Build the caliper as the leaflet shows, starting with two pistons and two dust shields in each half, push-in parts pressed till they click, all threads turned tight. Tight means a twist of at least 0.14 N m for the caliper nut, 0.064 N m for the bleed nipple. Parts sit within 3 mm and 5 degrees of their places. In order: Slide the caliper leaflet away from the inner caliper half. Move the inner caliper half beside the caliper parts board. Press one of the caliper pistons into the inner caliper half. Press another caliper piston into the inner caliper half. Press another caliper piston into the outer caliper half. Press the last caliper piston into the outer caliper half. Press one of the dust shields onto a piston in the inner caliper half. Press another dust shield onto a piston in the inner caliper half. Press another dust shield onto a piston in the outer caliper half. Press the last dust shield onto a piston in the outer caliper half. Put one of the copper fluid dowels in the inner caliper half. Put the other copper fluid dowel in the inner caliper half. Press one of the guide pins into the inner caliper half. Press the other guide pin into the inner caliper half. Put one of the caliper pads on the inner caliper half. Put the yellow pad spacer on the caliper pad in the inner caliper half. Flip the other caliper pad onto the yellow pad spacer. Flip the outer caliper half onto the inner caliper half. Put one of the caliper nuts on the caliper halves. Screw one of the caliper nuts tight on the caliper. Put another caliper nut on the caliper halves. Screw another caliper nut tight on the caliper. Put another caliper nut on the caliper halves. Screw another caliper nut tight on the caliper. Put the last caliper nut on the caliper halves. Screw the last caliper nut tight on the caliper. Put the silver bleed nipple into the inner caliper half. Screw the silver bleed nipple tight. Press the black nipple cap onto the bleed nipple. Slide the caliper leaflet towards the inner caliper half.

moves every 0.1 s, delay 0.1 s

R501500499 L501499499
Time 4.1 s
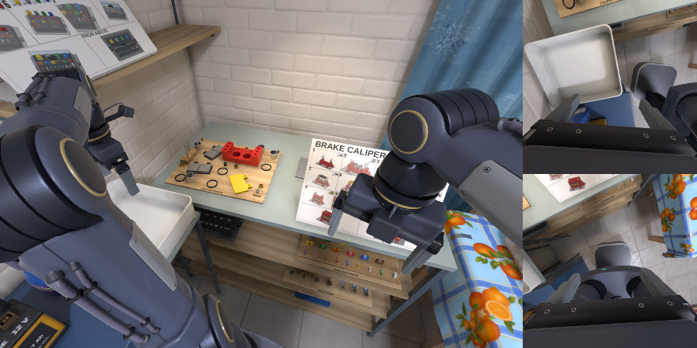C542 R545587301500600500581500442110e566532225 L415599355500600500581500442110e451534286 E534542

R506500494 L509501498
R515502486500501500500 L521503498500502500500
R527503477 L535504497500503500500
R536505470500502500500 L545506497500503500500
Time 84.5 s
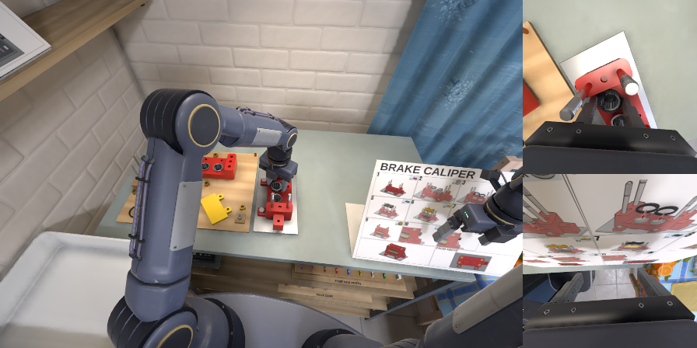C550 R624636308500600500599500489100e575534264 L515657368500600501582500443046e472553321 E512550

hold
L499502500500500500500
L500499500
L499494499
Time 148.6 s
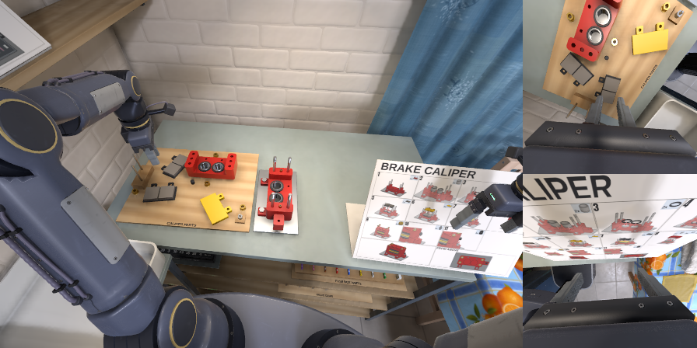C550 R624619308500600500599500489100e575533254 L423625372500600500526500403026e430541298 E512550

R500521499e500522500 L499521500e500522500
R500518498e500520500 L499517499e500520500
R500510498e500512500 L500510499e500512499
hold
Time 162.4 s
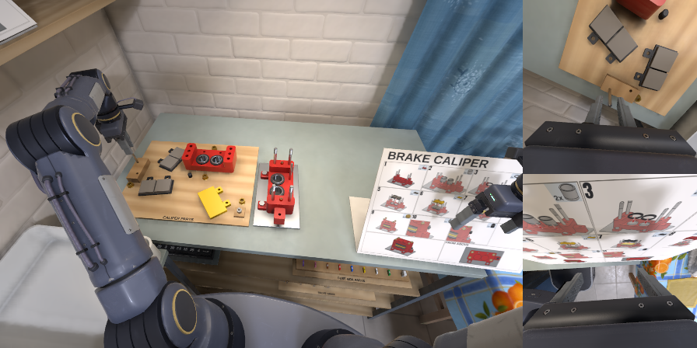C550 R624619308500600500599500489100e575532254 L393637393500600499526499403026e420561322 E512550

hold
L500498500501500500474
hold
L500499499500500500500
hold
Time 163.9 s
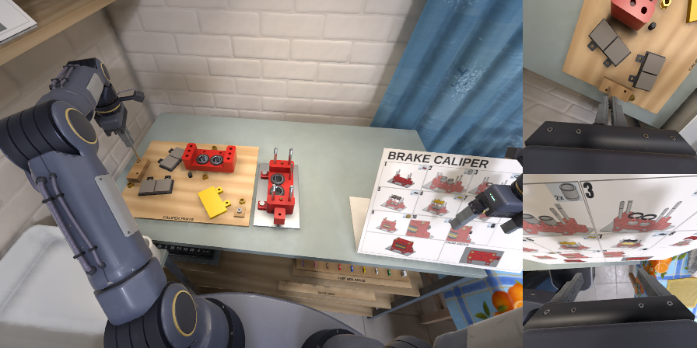C550 R624619308501600500599500489100e575532254 L400626391500600500526500403005e424553316 E512550

L554497484e519478482
L555498484
L554497484
L554497484
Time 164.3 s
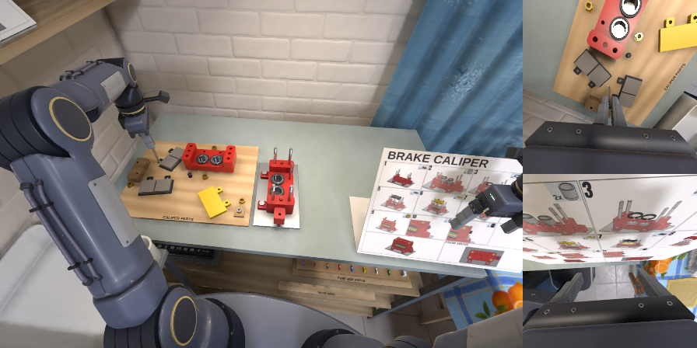C550 R624619308500600500599500489100e574532254 L422625384500600500526500403005e431544308 E512550

L554498485
L555498484
L554498484
L553498484
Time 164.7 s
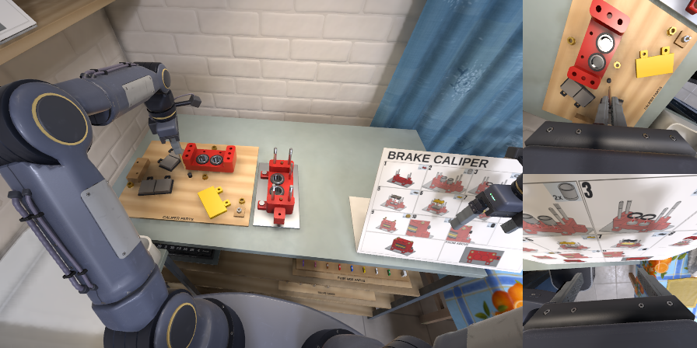C550 R624619308500600500599500489100e574532254 L447624377500600500526500403005e436540303 E512550

L554498485
L553497485
L554498484
L553498484
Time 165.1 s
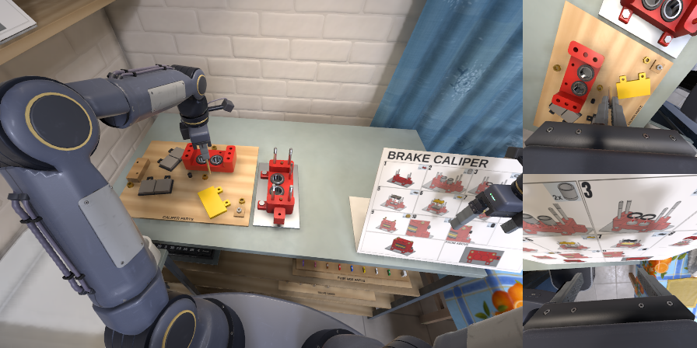C550 R624619308500600500599500489100e574532254 L466623371500600500526500403005e441538302 E512550

L553498485
L553498485
L555498484
L553498485
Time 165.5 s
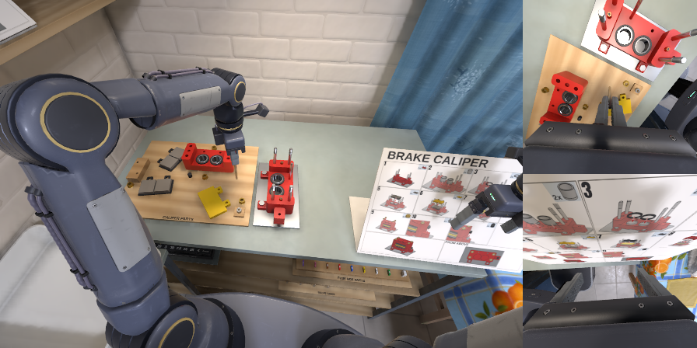C550 R624619308500600500599500489100e574532254 L491623363500600500526500403005e448538303 E512550

L552498485
L552498485
L553498484
L550499485
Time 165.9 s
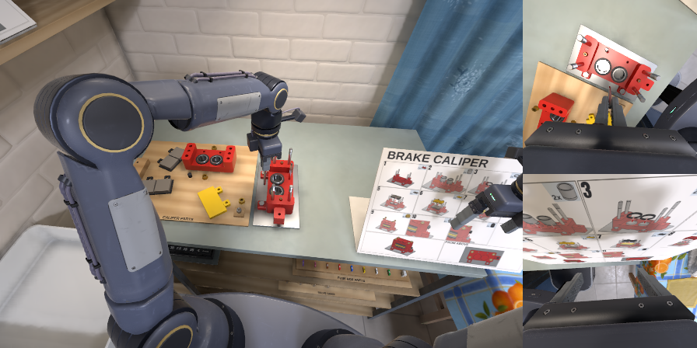C550 R624619308500600500599500489100e574532254 L510622358500600500526500403005e459539306 E512550

L536504489
L522509493
L509508497
hold
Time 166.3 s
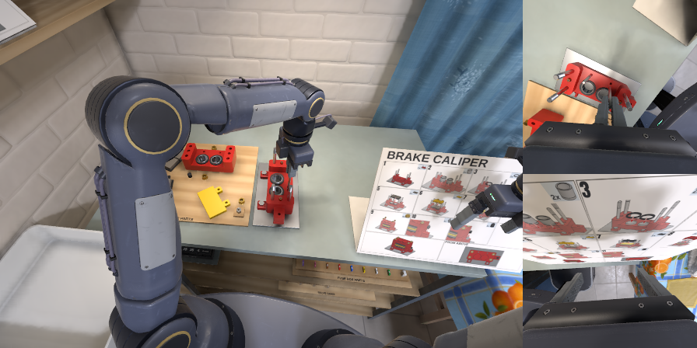C550 R624619308500600500599500489100e574532254 L524625354500600500526500403005e466541308 E512550

L499499499
hold
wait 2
L498500500
hold
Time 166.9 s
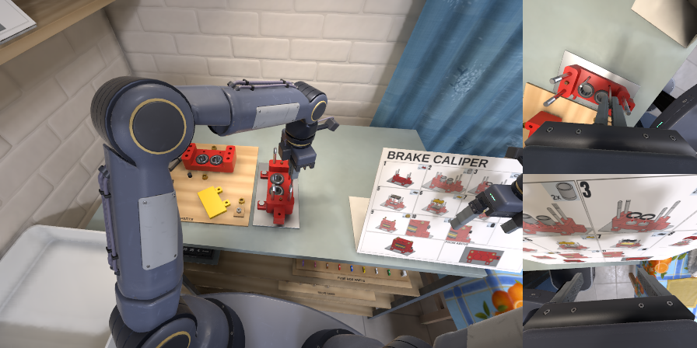C550 R624619308500600500599500489100e574532254 L524625354500600500526500403005e466541308 E512550

hold
L498499499
hold
hold
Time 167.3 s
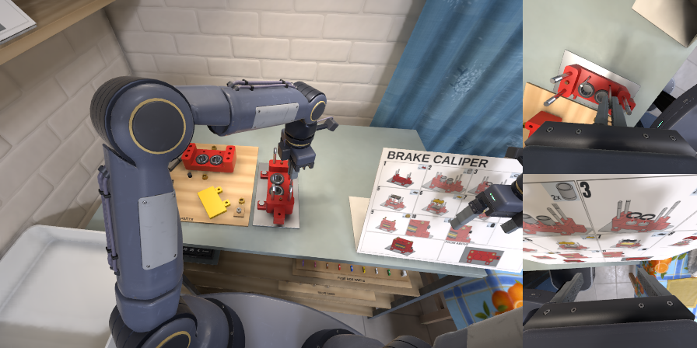C550 R624619308500600500599500489100e574532254 L524625354500600500526500403005e465541307 E512550

L499502499
L499505499
L499507499
L499506499
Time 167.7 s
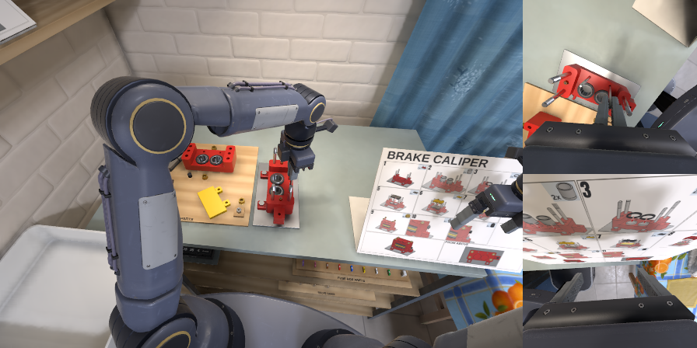C550 R624619308500600500599500489100e574532254 L524627354500600500526500403005e466541308 E512550

L499505499
L499504499
L499503499
hold
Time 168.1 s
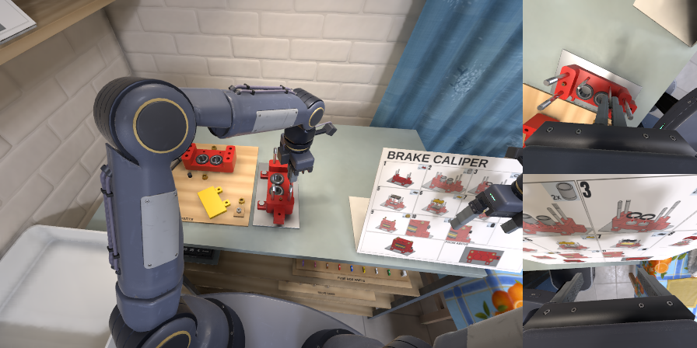C550 R624619308500600500599500489100e574532254 L524629354500600500526500403005e466542308 E512550

hold
hold
L499507499
L499514499
L499519499
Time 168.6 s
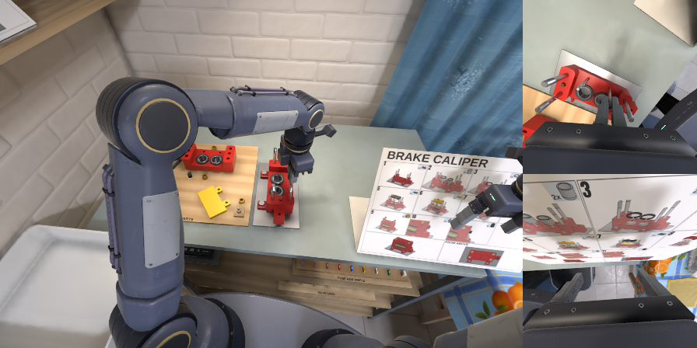C550 R624619308500600500599500489100e574532254 L524632354500600500526500403005e467542309 E512550

L498518499
L498514499
L498510499
hold
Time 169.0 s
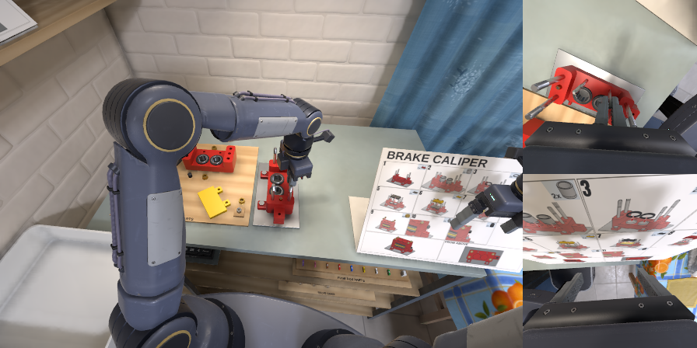C550 R624619308500600500599500489100e574532254 L524634354501600500526500403005e468543310 E512550

hold
L498505499500500500510
L498501499
L498500499
hold
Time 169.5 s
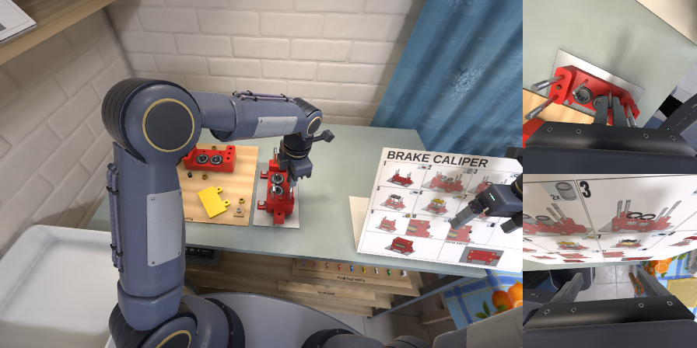C550 R624619308500600500599500489100e574532254 L524634354500600500526500403015e467543310 E512550

L499498498500500500500
R499499499
hold
hold
hold
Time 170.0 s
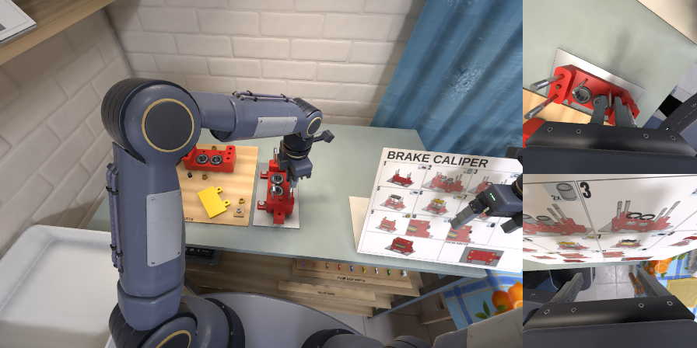C550 R624619308500600500599500489100e574532254 L524634353500600500526500403015e467543310 E512550

hold
L499488500500498500500
L498477500500494500500
L489471501500486500500
L477474501500478500500
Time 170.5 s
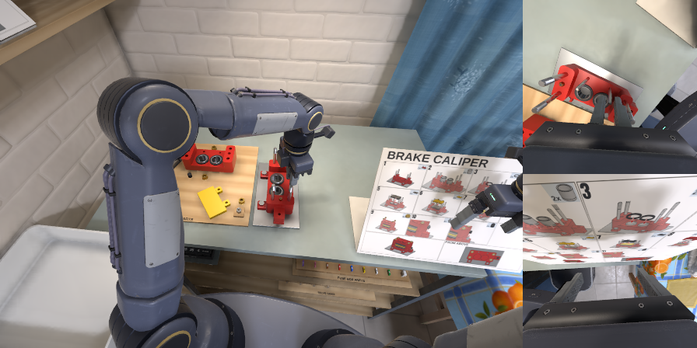C550 R624619308500600500599500489100e574532254 L522627354500600500535500406015e465541307 E512550

L464487503500470500500
L454501504500465500500
L449510505500463500500e483493487
L448510505500462500540
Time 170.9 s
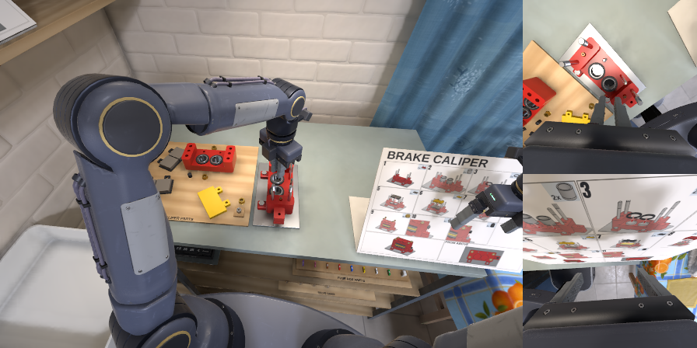C550 R624619308500600500599500489100e574532254 L508625356500600500568500427015e457537302 E512550

L449510504500463500540
L449510505500463500540
L449510505500463500540
L450510505500463501538
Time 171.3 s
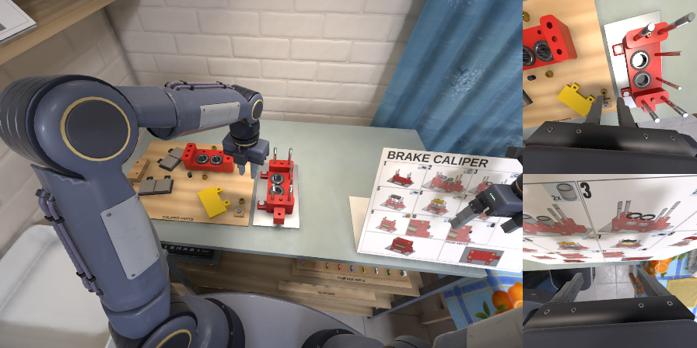C550 R624619308500600500599500489100e574532254 L487629359501600500596499472040e450535298 E512550

L449510504500463501500
L450510505500464500500
L449510504500463500500
L450510505500463500500
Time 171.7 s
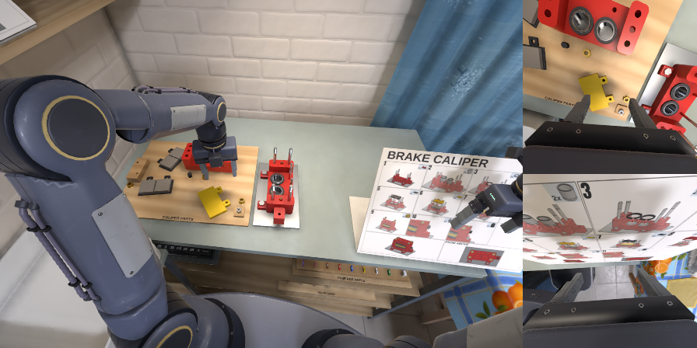C550 R624619308500600500599500489100e574532254 L467633361500600500597500525071e446535297 E512550

L450510505500463501500
L449510505500463501500
L450510504500463500500
L450510504500463500500
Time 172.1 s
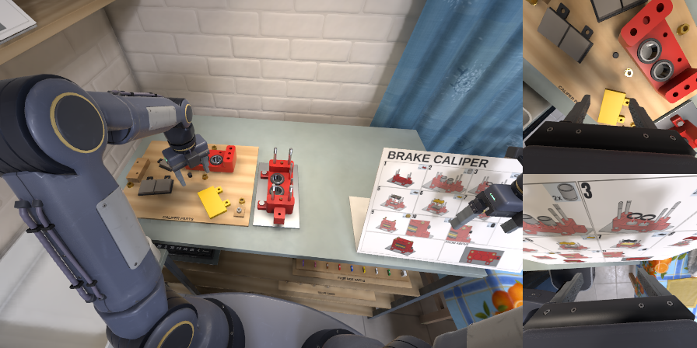C550 R624619308500600500599500489100e574532254 L446638364500600500570500571071e444537299 E512550

L450510505500464500500
L450510505500464501500
L451510505501464501500
L455510504501467501500
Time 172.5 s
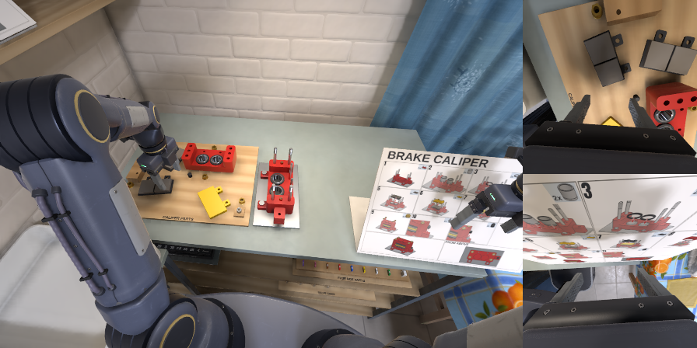C550 R624619308500600500599500489100e574532254 L426642367500600499525501597071e442540305 E512550

L467512502500476500500
L480514501500486500500
L492509500500494500500
hold
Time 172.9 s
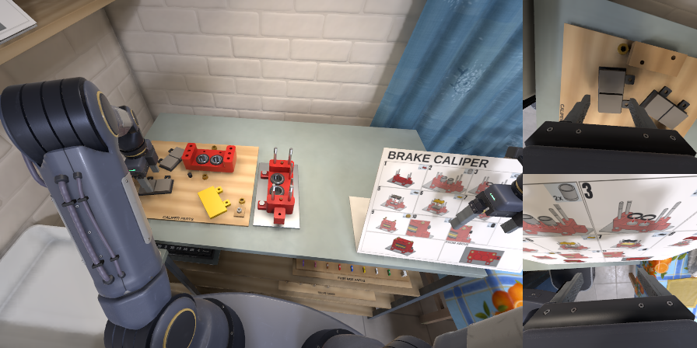C550 R624619308500600500599500489100e575532254 L413648368500600500494501600071e441544311 E512550

hold
hold
hold
L501500500
L502500500
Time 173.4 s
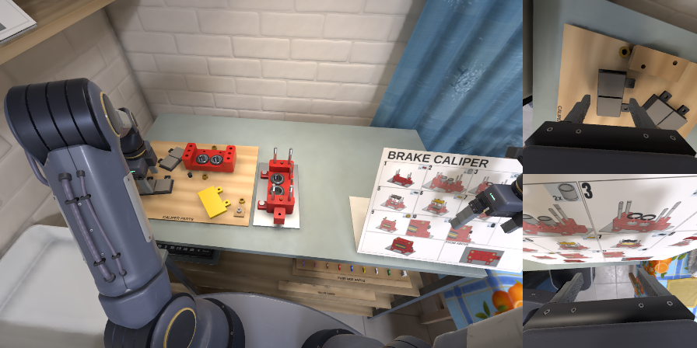C550 R624619308500600500599500489100e574532254 L414648369500600500494500600071e441544311 E512550

hold
hold
hold
L500508499
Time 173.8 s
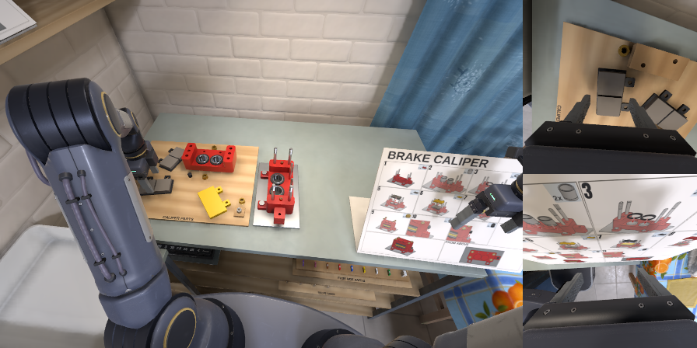C550 R624619308500600500599500489100e574532254 L414648369500600500494500600071e441544311 E512550

L499516499
L499520499
L499517499
L500511499
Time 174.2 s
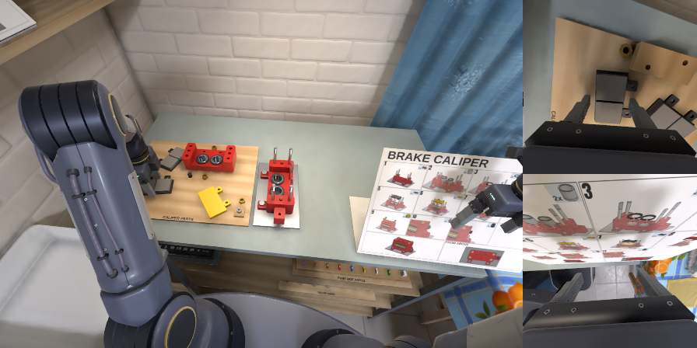C550 R624619308500600500599500489100e575532254 L414655369500600499494501600071e441546315 E512550

hold
L500500499
L500499499501500500460
L500499499500500500460
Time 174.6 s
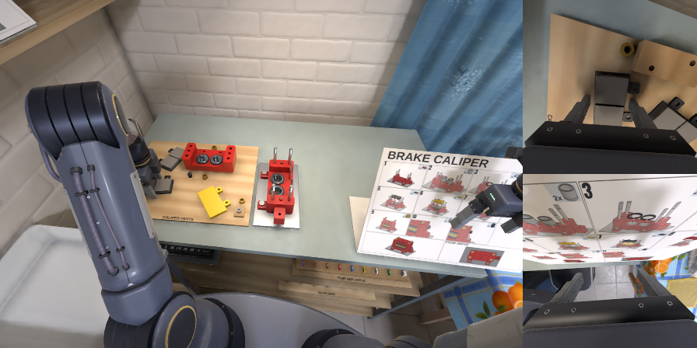C550 R624619308500600500599500489100e574532254 L414656369500600500494500600071e441547315 E512550

L500499499500500500460
hold
L500500499500500500460
L500500499500500500460
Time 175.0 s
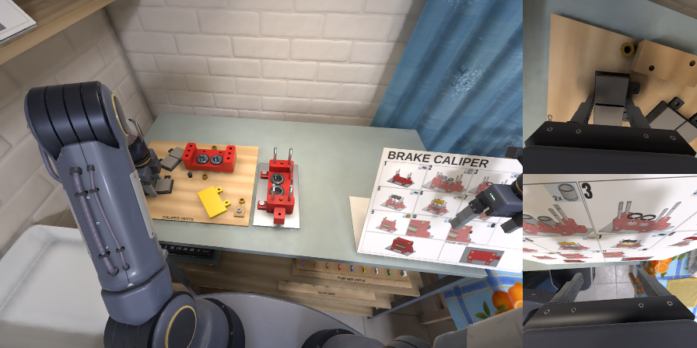C550 R624619308500600500599500489100e574532254 L414656369500600500494500600056e441547315 E512550

L500500499500500500490
L500500499500500500490
L500500499500500500490
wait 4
L504491499500504500500
L511482499500508500500
L527478499500515500500
L542480497500521500500
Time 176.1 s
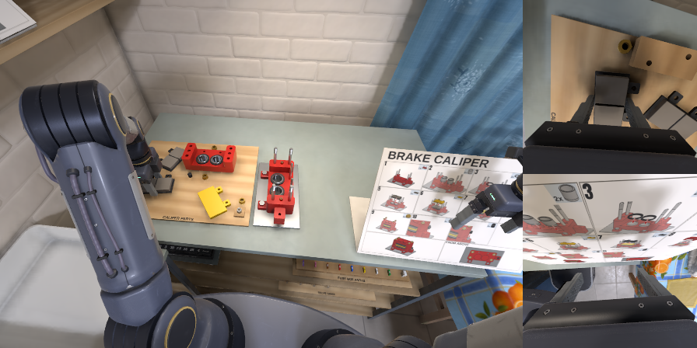C550 R624619308500600500599500489100e575532254 L419651368500600500504500600056e442544312 E512550

L552482497500526500500
L553483497500526500500
L552484497500525499500
L552483497500525499500
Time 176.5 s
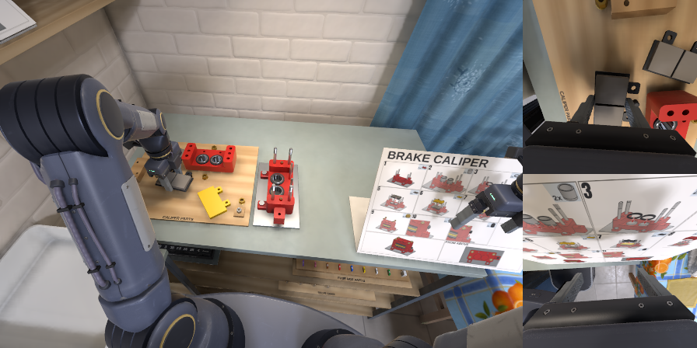C550 R624619308500600500599500489100e574532254 L438645367500600500536500593056e446539304 E512550

L552483497500525500500
L552483497500525500500
L552483497499525499500
L553483497499525499500
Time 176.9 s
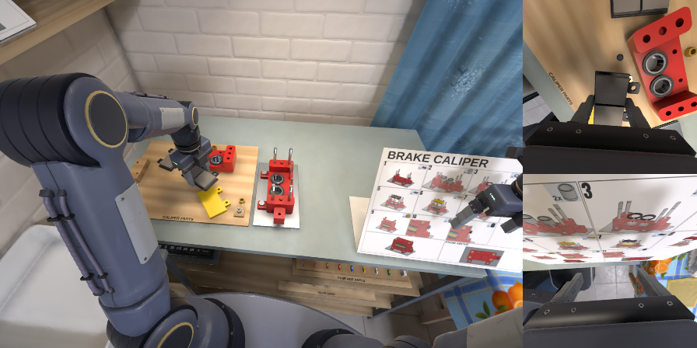C550 R624619308500600500599500489100e574532254 L459639365500600499567501574056e450537301 E512550

L553484497500526500500
L552484497500525500500
L553483497500525499500
L553483497499526499500
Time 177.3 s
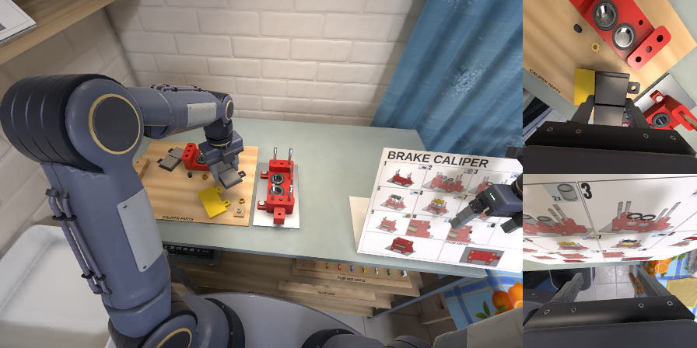C550 R624619308500600500599500489100e574532254 L481632364499600499589501545056e456537301 E512550

L551484497500525499500
L551484497500525499500
L551484497500525499500
L546486498500522500500
